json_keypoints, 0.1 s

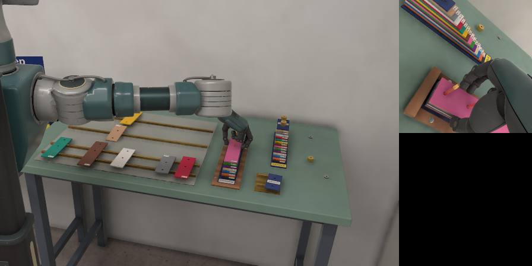R 424 -605 36, 3 -1 -100, -18 -98 1, 45, tips 15 16 125, 23 76 126, 7 76 126, -10 40 63, -22 39 57. Base. Camera -862 -474 768, 88 0 -48, 2 -100 4
{"arm": {"points": [420.8, -603.9, 155.9, 429.8, -573.5, 35.7, 417.9, -637.0, 36.1], "thumb": [14.9, 16.1, 124.9], "index": [23.4, 75.7, 125.8], "middle": [6.5, 75.7, 125.5], "ring": [-10.1, 40.1, 62.7], "little": [-21.7, 39.3, 56.8]}, "base": [0.0, 0.0, 0.000]}

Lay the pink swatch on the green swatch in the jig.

{"arm": {"points": [420.9, -603.7, 155.9, 430.2, -570.9, 35.7, 417.5, -639.4, 36.2], "thumb": [14.9, 13.1, 124.9], "index": [23.4, 77.9, 125.8], "middle": [6.5, 78.7, 125.5], "ring": [-10.1, 40.2, 62.6], "little": [-21.5, 39.3, 56.7]}, "base": [0.0, -0.2, 0.000]}
